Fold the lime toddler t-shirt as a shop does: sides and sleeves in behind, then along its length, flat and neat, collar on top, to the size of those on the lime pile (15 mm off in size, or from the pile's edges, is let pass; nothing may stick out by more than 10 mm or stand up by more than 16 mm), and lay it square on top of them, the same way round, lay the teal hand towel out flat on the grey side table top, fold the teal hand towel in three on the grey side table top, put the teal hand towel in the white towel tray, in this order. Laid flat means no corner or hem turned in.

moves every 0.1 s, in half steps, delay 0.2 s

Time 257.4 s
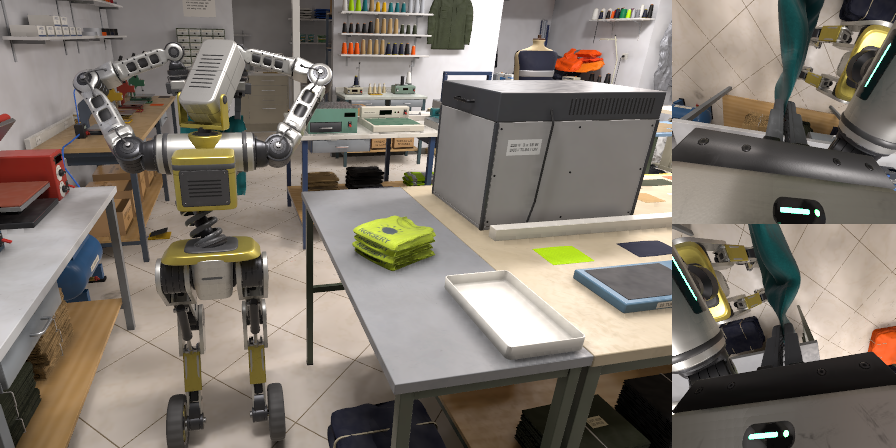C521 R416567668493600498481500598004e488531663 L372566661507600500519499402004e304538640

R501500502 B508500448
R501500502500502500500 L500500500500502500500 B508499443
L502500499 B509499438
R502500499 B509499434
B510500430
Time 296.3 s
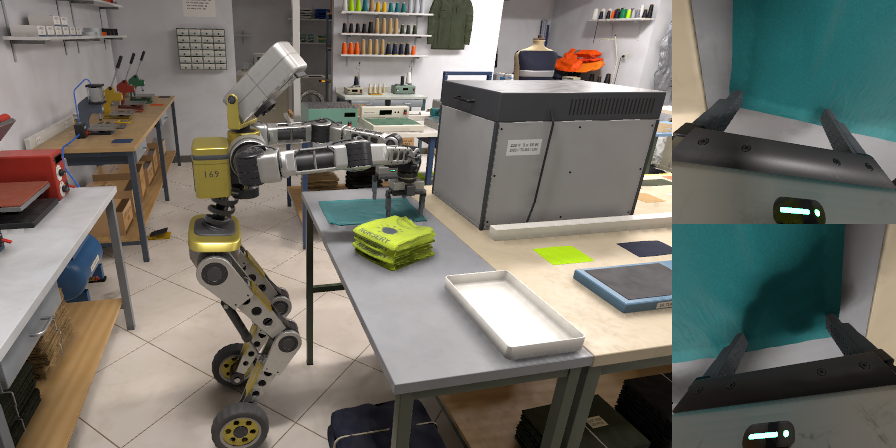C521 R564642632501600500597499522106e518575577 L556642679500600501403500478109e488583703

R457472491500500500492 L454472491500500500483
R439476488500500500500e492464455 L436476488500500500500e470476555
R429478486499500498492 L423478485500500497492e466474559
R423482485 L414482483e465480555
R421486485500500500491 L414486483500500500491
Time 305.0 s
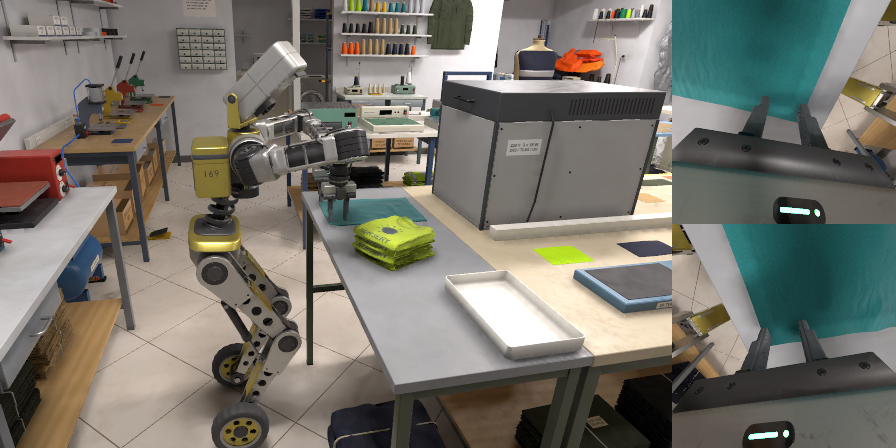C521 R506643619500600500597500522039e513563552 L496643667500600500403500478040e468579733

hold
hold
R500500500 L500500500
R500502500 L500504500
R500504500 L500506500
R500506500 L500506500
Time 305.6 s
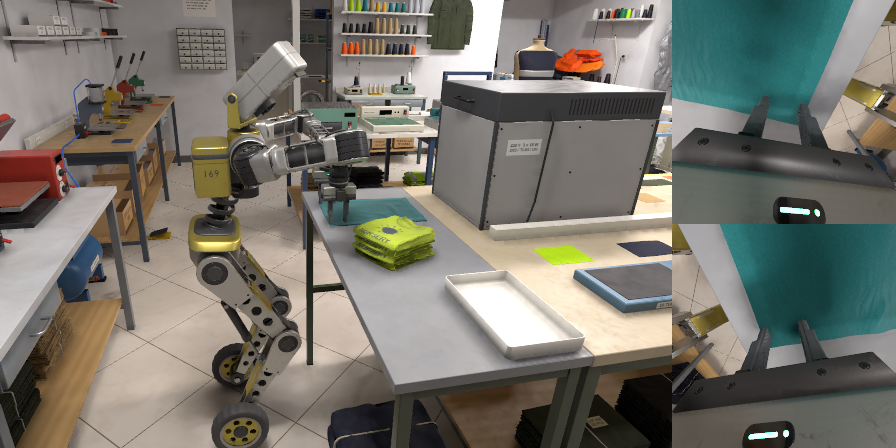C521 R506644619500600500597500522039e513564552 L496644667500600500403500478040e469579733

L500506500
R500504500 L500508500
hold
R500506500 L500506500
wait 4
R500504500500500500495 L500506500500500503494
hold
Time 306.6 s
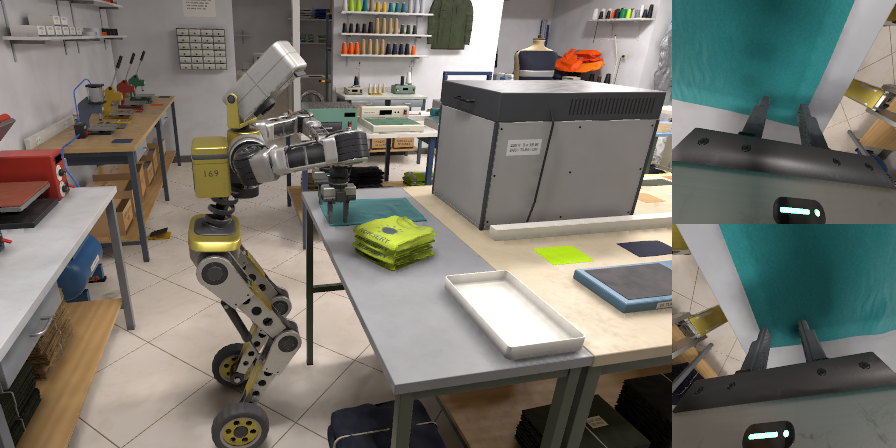C521 R506645619500600500597500522039e513565552 L496645667500600500403500477040e469580733

R500504500500500500497
L500506500500500500500
R500506500500500500496 L500506500500500500495
hold
R500504500500500503494 L498506501500500500494
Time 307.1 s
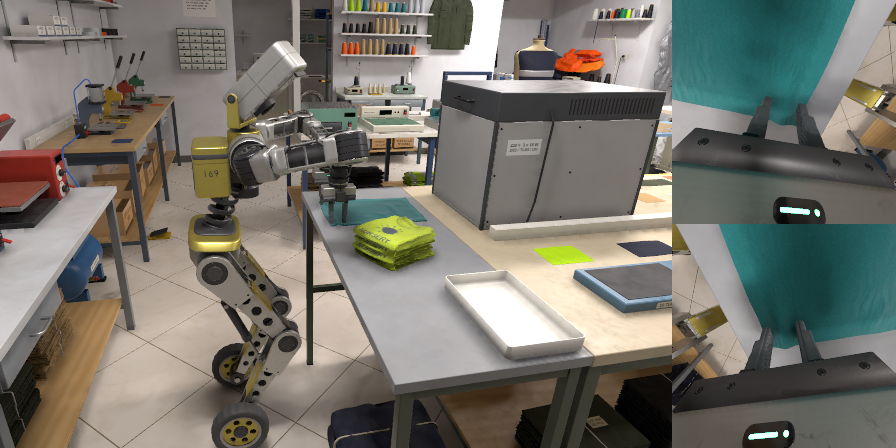C521 R506645619501600500598499522028e513564552 L496645667500600500403500477029e469580733

hold
R500506500500500500494 L498506501500500503494
hold
R499506498500500500494 L498506501501500502494
hold
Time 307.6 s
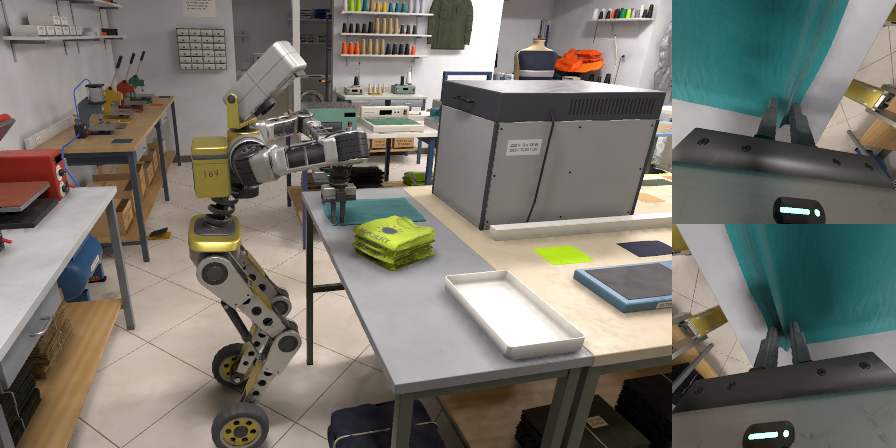C521 R506645619500600500598500522017e513565552 L496645667500600500403500477018e469580733

R500506500500500500496 L500508500500500500496
hold
L498506501
hold
hold
hold
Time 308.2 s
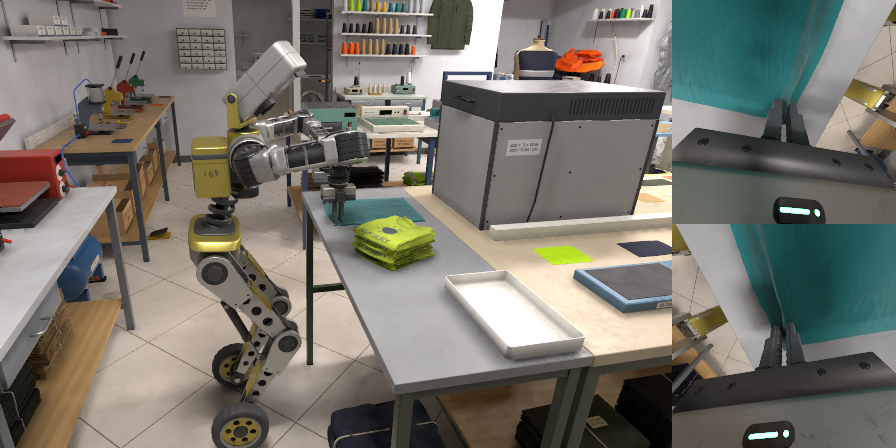C521 R506645619501600500598499522007e513565552 L496645667500600500403500477008e469580733

hold
hold
L500508500
hold
hold
hold
L500506500
R502508499
hold
R502506499
hold
L500508500
hold
L500506500
hold
hold
hold
hold
L500508500
hold
hold
L500506500
hold
hold
hold
hold
L500508500
hold
hold
R500508500 L500506500
hold
hold
R502506499
L500508500
hold
L500506500
hold
hold
hold
hold
L500508500
hold
hold
R500508500 L500506500
hold
hold
R502506499
L500508500
hold
hold
L500506500
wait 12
R500504500 L500504500
R502500499498500501500 L500500500
R502494499 L500494500
R502488499 L501488502
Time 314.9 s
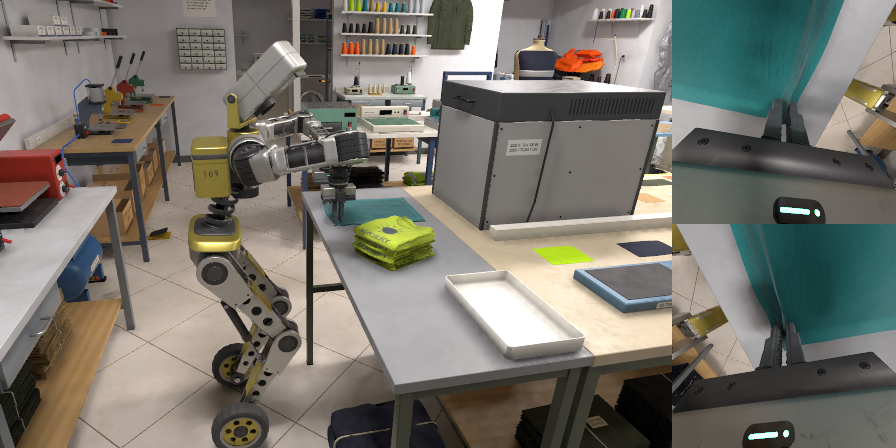C521 R506645619500600500598500522007e513565552 L496645667500600500403500477008e469580733

R501482502 L501482502
R501478502 L503478500500502500500
R506478501500500503500 L506478501500502503495
R506480501499500506500 L506480501
R504486502 L503488500500500503500
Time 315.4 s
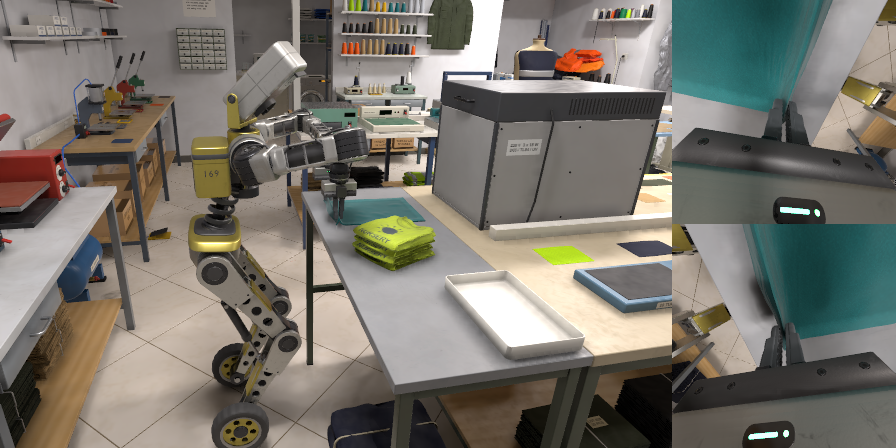C521 R506641619500600500598500522006e513563552 L497640667500600500402500478005e468578733

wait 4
L500500500
hold
hold
R507492499 L507490502500500503500
R514482501498500504500 L515482503498500504500
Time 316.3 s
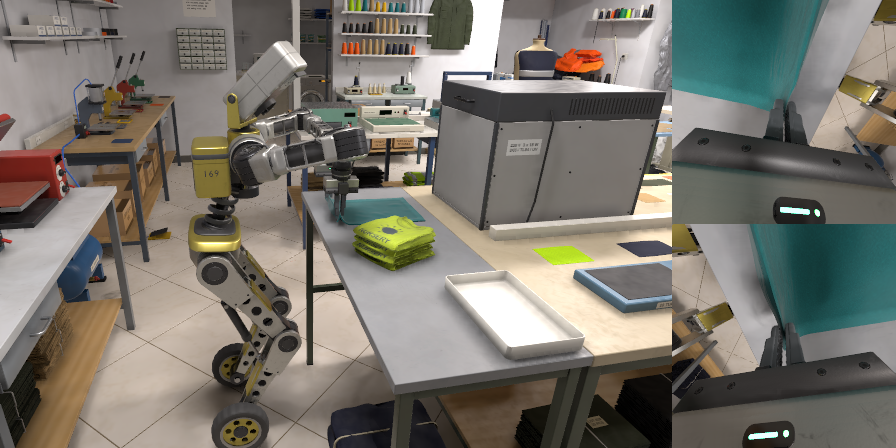C521 R507638620498600499597503522006e512562551 L497638667498600500402498478005e469577733

R518478503499500506500 L518480503499500506500
R518480506499500506500 L518482503498500507500
R521482504498500507500 L519482505498500507500
R524484504498500510500 L522482505499500508500
R525486505498500510500 L527484504498500510500
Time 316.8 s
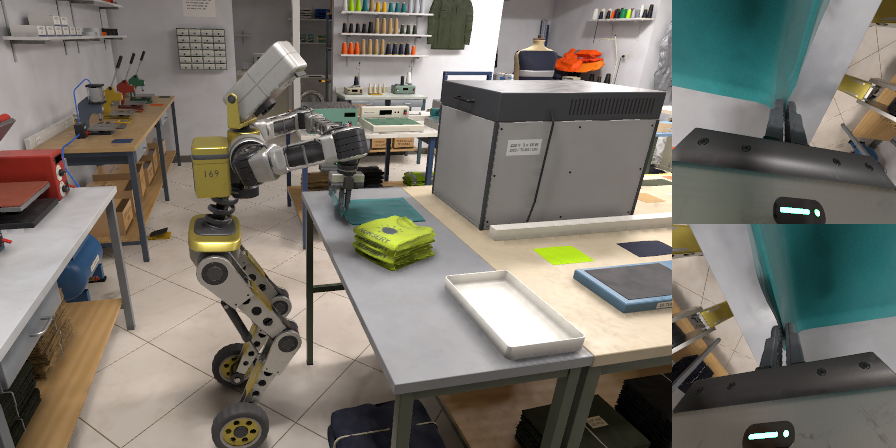C521 R511633620494600498597507522006e512562551 L501634668493600498403493478005e469576732

R528488506498500510500 L529488504498500510500
R529494507498500510500 L528494506498500510500
R529498504498500510500e504502515 L528498506498500510500
R531500506499500508500 L531502506498500510500
R531500506498500507500 L531502506499500508500
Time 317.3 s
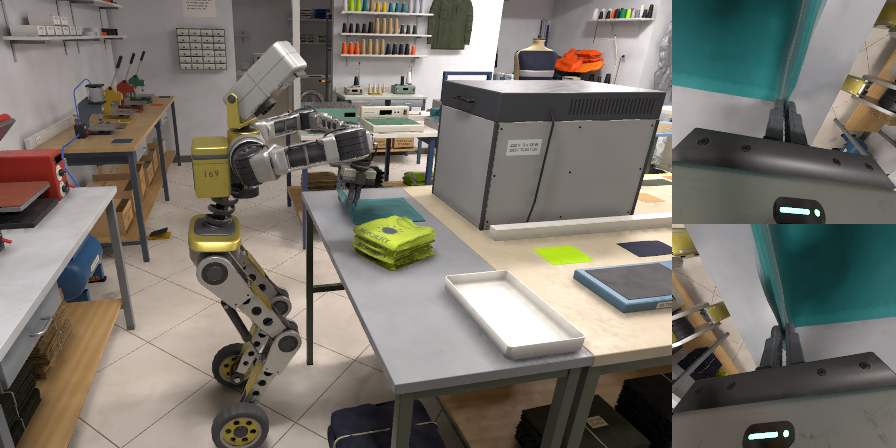C521 R518630622484599496596516522006e513563554 L509630670484599496404484479005e472576729

R528502506498500507500 L529502504499500508500
R528504506498500507500 L528502506499500508500
R528510506499500508500 L526508507498500507500e515500480
R525516505499500508500 L525516505498500507500
R521518504498500507500 L521518504498500507500
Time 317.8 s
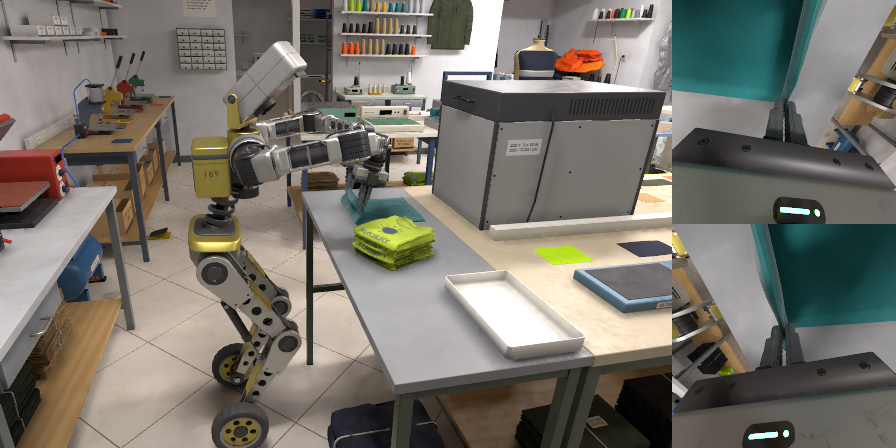C521 R526631624477597495595524522006e515565559 L517631671476597495405476479005e477577724

R518518503498500504500 L515520503499500506500
R513516503498500504500 L511516504
R508510501 L508510501500500503500
R503504500
L500502500
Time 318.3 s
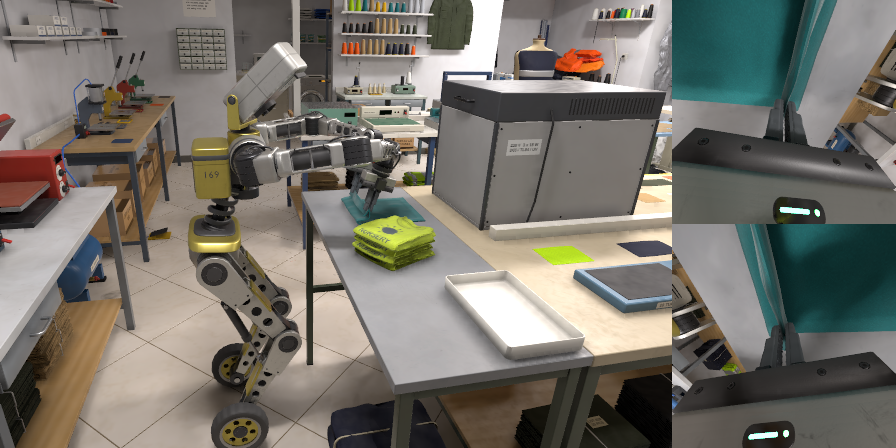C521 R531635625471595493593530521006e517570564 L521635672472596494407471479005e480579720

hold
hold
R502506499 L501506502
R503512500500502500500e500498500 L503510500
R503514500 L503512500
R501510502500502500500 L503510500
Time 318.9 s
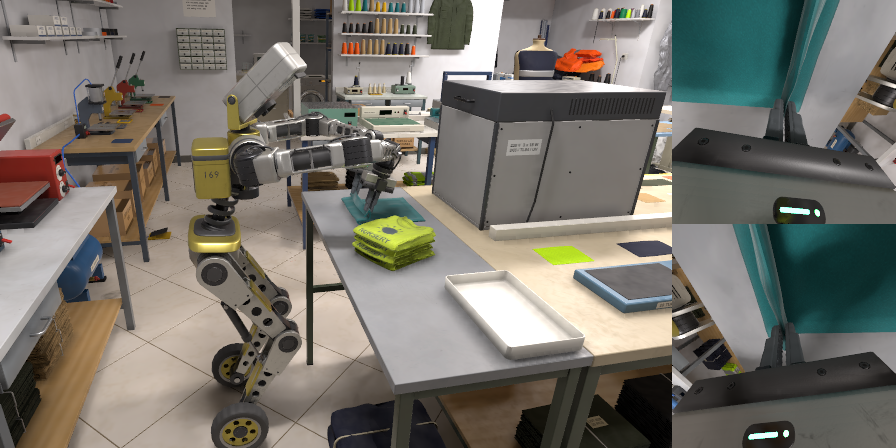C521 R532636624471596493593530521006e517571564 L522636672471596494407471479005e480580720

R503510500 L503510500500502500500
R506508501502502499503 L503508500499502498510
R504506502502502493500 L504506502501500494505
R504506502503500487512 L504504502502500490509
R506504501503500485500 L506504501503500485500
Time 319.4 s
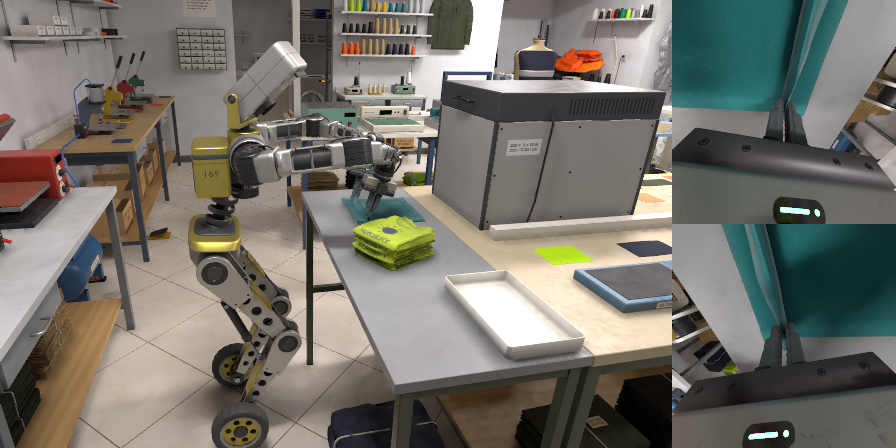C521 R532639625471596494594529520009e517572564 L522639672471596494406471480012e480581719

R506504501505500483511 L506504501503500482511
R504502502503500482500 L506502501503500482500
R503500500505500481512 L506500501505500481511
R504498502505500478500 L504500502505500478500
R506498501505500475511 L503498500505500475512
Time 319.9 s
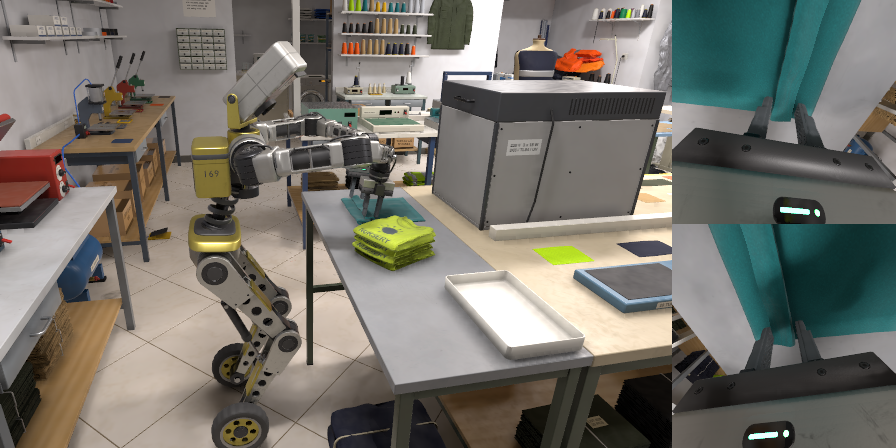C521 R534640625487599497597513520043e516569560 L524640673487599497403486479043e478580723

R503496500505500475500e491476486 L503496500504500473500
R503494500505500475500 L503494500505500475500
R500496500503500485500 L501496502503500485500
R500500500
hold
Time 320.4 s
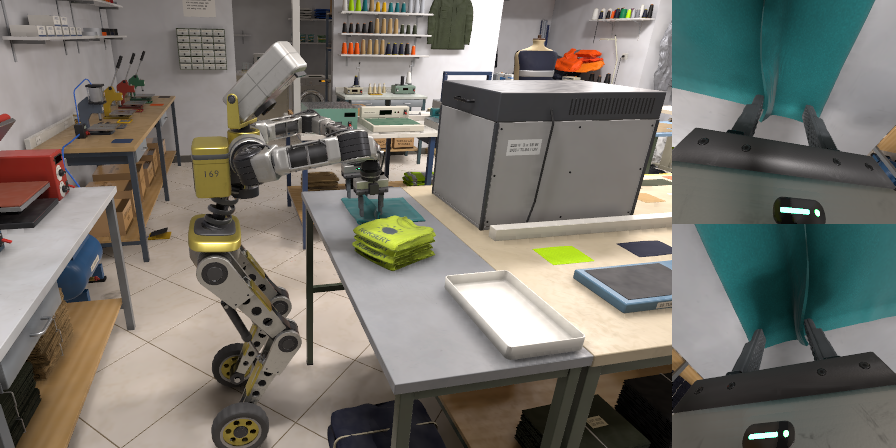C521 R535639625510600502597490520055e514564556 L525639673510600502403510479055e474578728

hold
R503500500500500497500 L503502500502500499500
R507502499 L506502501
R514502501501500494500 L513502503501500494500
R519502505501500492500 L518504503502500490500
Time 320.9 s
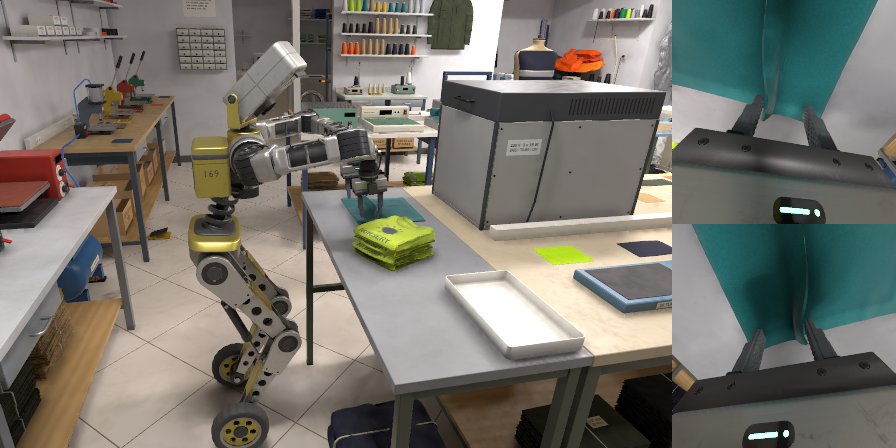C521 R535639625511599503597488520055e514564556 L525639673511599502403511479055e474578728

R523504507501500489500 L524506504504500489500
R528506506503500487500 L529504504504502489500
R531506506 L531504506501500492500
R531504506500500497500 L532504508e506500492
R533504506 L532504508e511496486
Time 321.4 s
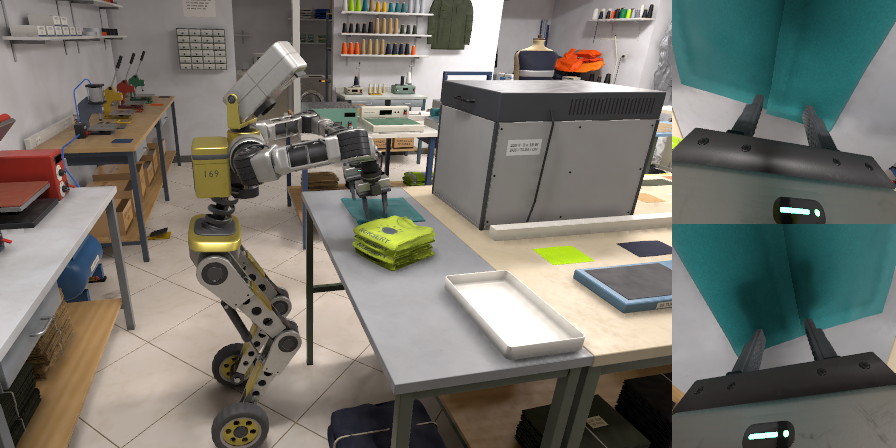C521 R541640626519598504596481520055e515565557 L530640674518598504404519480055e475579727

R533502506500500500497 L533502506501500502497
R531500506499500506500 L532502505499500506500
R531498506498500510500 L531500506498500510500
R531498506499500511500 L530498509498500510500
R531496506499500511494 L531494506498500510494
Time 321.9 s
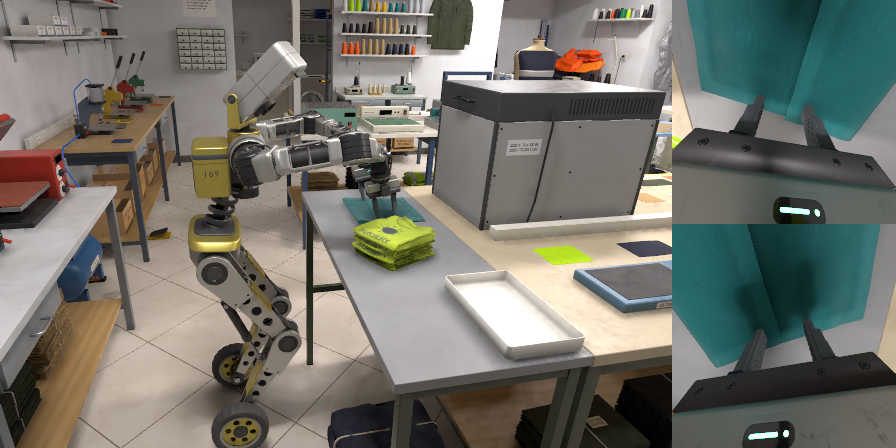C521 R550641628517598503596482520052e516568562 L540641676517598504404517480052e479579722

R531492506498500510500 L529490504499500511500
R531488506498500510497 L531488506499500511497
R529486507498500510500 L531486506498500510500
R529484507498500510500 L529484507498500510497
R528482506498500507500 L525482505499500508500
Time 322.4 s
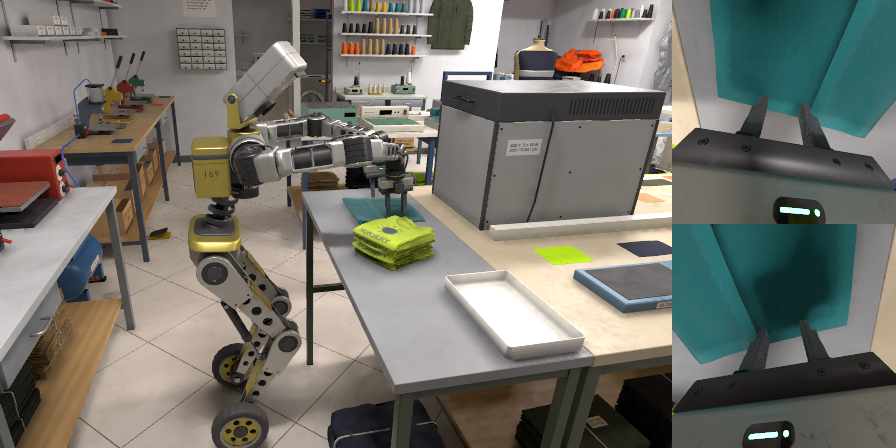C521 R558639630508600502598492520043e517571568 L548639678507600502402508480043e483580715

R522484505498500507497 L521484504499500506500
R515488503499500506500 L517488502498500504500
R510492502 L511492501
L504496502
L501498502
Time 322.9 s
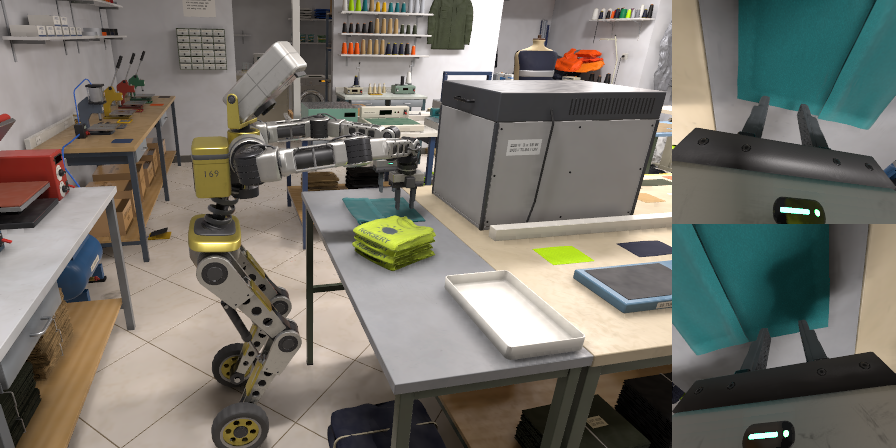C521 R564635631500600500598500520040e518573576 L554635679500600500402500480040e487580706

hold
hold
B501500500
B509500500
L500500500501500502500 B521500500
R503502500498500501500 B528500500
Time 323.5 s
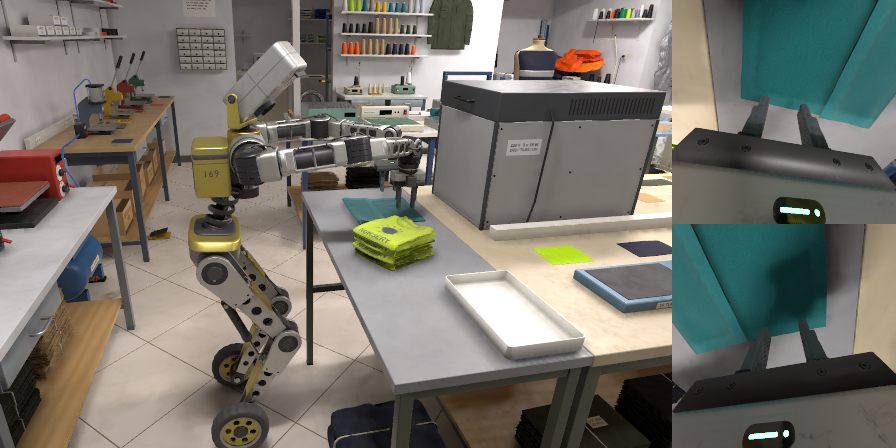C521 R565635631500600500598500520040e518573577 L555635679500600500402500480040e487579705

B524500500
hold
hold
hold
hold
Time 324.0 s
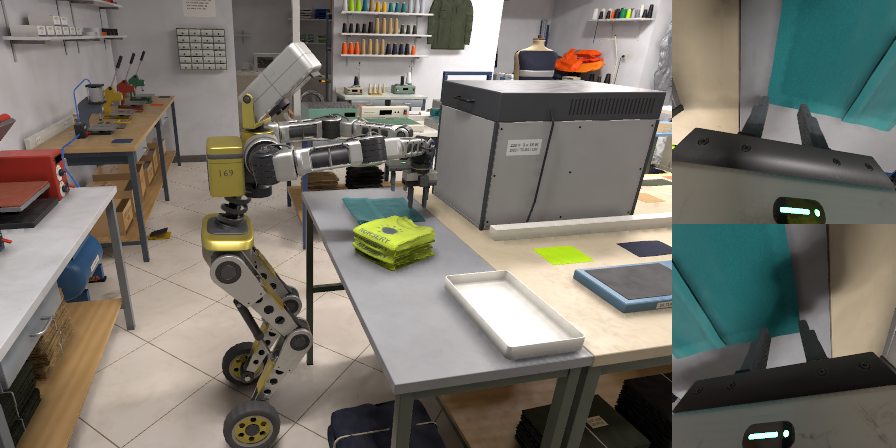C521 R575635634500600500598500520040e528573580 L565635682499600501402499480040e498579707

R503502500
hold
hold
hold
R500506500 L500506500
R500514497 L502514499
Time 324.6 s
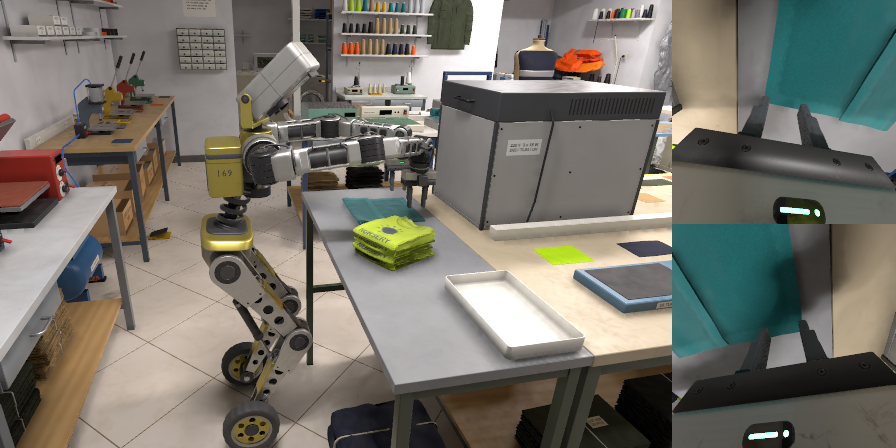C521 R574635634500600500598500520040e527573580 L564635681499600501402500480040e497579707

R502522496 L500522497
R502526496 L502526496
R502528496 L502528496
R501528494 L502528496499500498500
R502524496 L502524499
